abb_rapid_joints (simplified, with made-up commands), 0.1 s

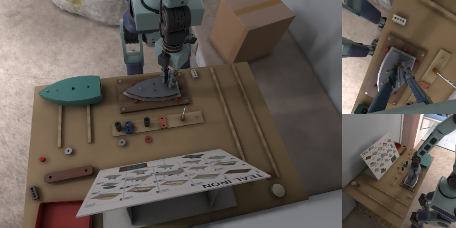R joints 14 18 11 142 -11 20 -123, 323 -17 70, 0 0 -100, 76 65 0, 16. Torso joints 383. Base. Camera 795 -154 747, -43 16 -89, 20 98 7
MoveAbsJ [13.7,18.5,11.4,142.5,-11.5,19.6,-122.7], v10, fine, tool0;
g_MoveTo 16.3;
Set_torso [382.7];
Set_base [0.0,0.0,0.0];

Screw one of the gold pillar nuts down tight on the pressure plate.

MoveAbsJ [9.2,18.1,6.4,142.8,-5.6,19.0,-105.6], v200, fine, tool0;
g_MoveTo 8.5;
